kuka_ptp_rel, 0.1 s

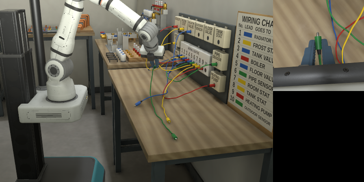R joints 16 14 110 41 60 -108, 546 -12 150, 20 53 -82, 93 -36 -1, 12. Torso joints 333. Base. Camera 417 -1463 526, 2 94 -33, 100 -2 0

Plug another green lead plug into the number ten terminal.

PTP_REL {A1 -0.84, A2 0.31, A3 -1.60, A4 -0.20, A5 -1.40, A6 4.72}
GRIP(0.4)
